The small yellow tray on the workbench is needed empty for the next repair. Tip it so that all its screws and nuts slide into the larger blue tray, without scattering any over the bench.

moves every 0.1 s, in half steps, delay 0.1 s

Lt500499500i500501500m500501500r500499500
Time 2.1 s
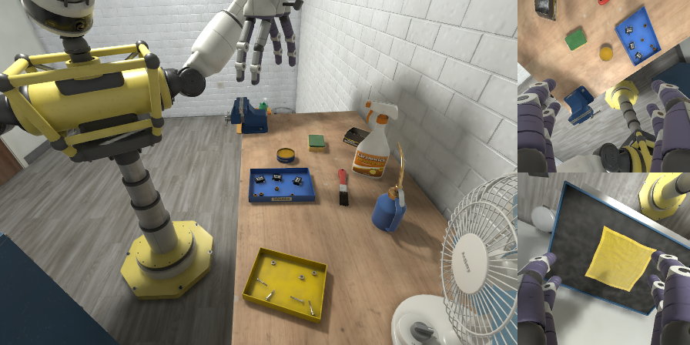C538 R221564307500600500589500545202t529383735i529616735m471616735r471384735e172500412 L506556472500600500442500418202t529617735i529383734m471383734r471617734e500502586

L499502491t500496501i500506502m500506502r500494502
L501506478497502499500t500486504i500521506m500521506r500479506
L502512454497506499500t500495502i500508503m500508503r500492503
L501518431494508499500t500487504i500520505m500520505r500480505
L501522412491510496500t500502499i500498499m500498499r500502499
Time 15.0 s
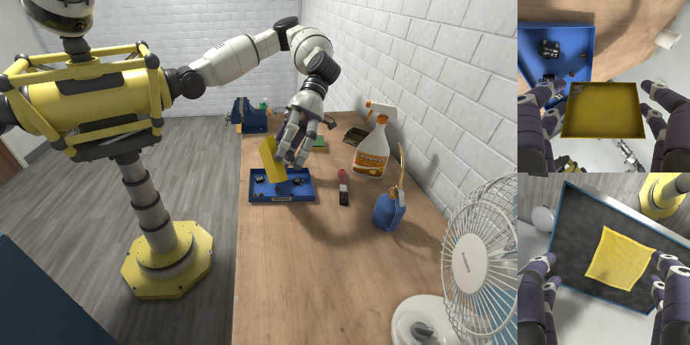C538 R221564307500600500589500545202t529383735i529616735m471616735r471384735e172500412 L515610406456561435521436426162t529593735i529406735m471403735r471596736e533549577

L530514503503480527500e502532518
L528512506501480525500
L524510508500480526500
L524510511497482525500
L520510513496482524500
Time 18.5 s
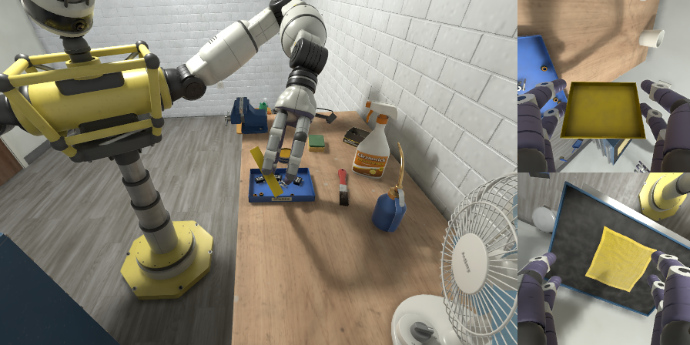C538 R221564307499600500589501545202t529383735i529616735m471616735r471384735e172499412 L509602380474573436487432428162t529593735i529406735m471403735r471596736e528519550

L482498438497524476500
L485500439497524476500
L487500437498524475500
L487500437499526475500
L488504439497526476500
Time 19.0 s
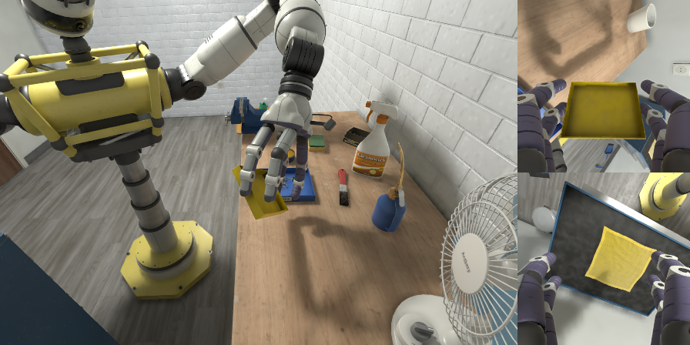C538 R221564307499600500589501545202t529383735i529616735m471616735r471384735e172499412 L505602363477579443453440435162t529593735i529406735m471403735r471596736e526512526

L491506444496524474500
L492506446494524475500
L490506447494526475500
L494510449492526476500
L496512453491524478500
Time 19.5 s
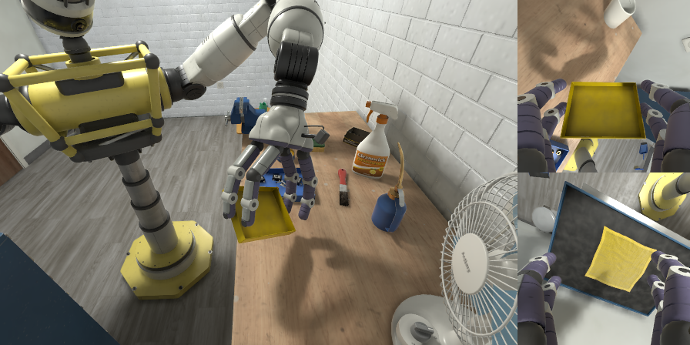C538 R221564307500600500589500545202t529383735i529616735m471616735r471384735e172500412 L502605348482582446425453453162t529593735i529406735m471403735r471596736e523511509

L498512456490524476500
L500512458490524476500
L501512460488526477500
L505516466487526480500
L508514467485526479500
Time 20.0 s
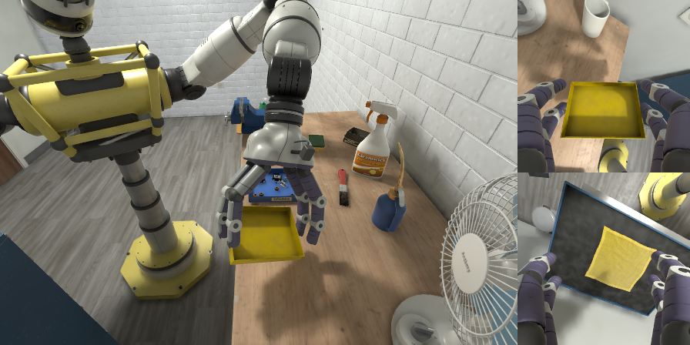C538 R221564307500600500589500545202t529383735i529616735m471616735r471384735e172500412 L502609337485581443407469479162t529593735i529406735m471403735r471596736e523514499

L510516470483526480500
L509518473483524480500
L514520477481524481500
L516520480482526483500
L521520480482528486500
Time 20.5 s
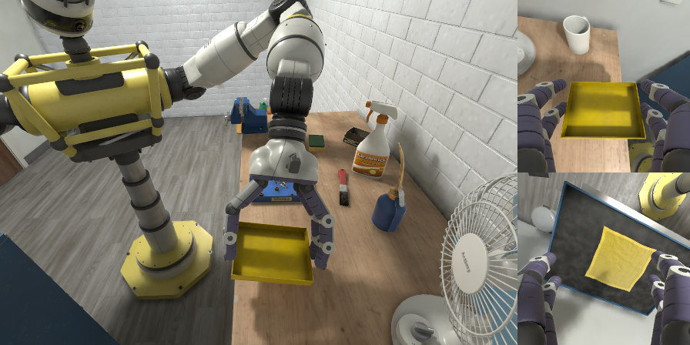C538 R221564307500600500589500545202t529383735i529616735m471616735r471384735e172500412 L504614328485575436401487507162t529593735i529406735m471403735r471596736e528523497

L523522481482528486500e534560509
L524534482483526487500
L522542482483522492500
L516550488488516496500
L511548495
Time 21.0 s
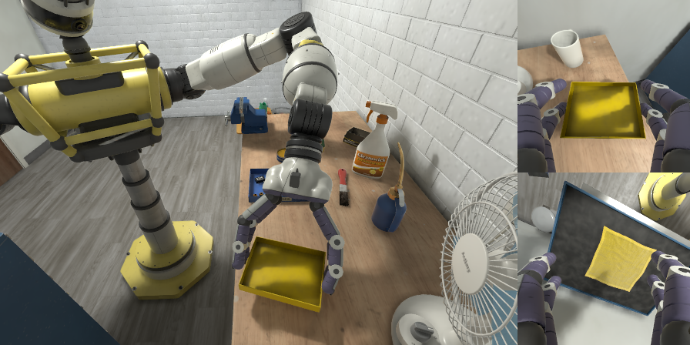C538 R221564307500600500589500545202t529383735i529616735m471616735r471384735e172500412 L509624323477568430405500531162t529593735i529406735m471403735r471596736e536541497

L501536502
L498528501
L501522502
L500514500e498496497
L500504500e496492498
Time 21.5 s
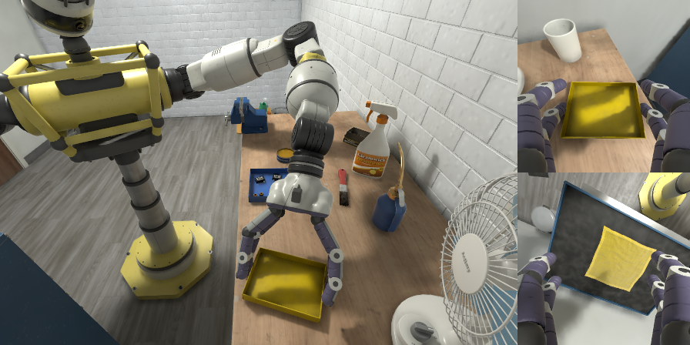C538 R221564307500600500589500545202t529383735i529616735m471616735r471384735e172500412 L510631323476567429405500531162t529593735i529406735m471403735r471596736e537544496

L500502500e497494499
Le498496497
hold
Lm500513502r500486502
Lm500506501r500494501
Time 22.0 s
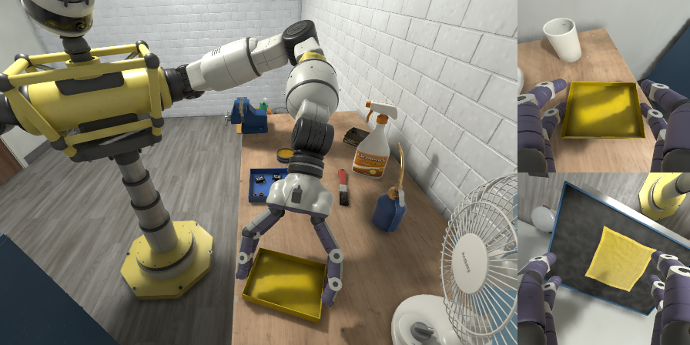C538 R221564307500600500589500545202t529383735i529616735m471616735r471384735e172500412 L510631323477567430405500531162t529593735i529406735m471402735r471597736e537543496

Li500499500m500499500r500501500
L500496500t500503500i500497500m500497500r500503500
L501488502t500505500i500495500m500496500r500505500
L502468503t500511500i500489500m500491500r500510500
L503448508t500510500m500494500r500507499
L505432516m500498500r500502499
L509424525
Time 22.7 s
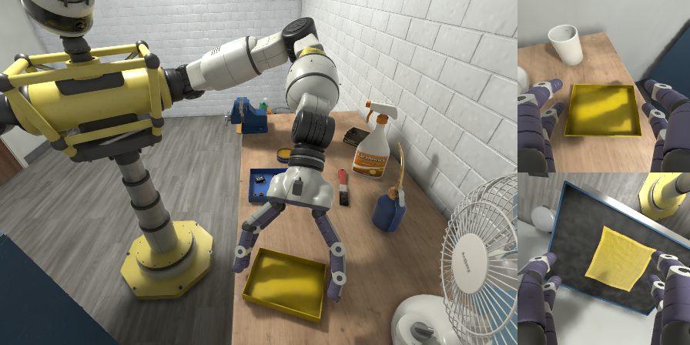C538 R221564307500600500589500545202t529383735i529616735m471616735r471384735e172500412 L510623324477567429405500531184t529605735i529395735m471393735r471607736e537539500

L513426536m500501499
L512432542
L511448536
L509464525m500499500
L506484513
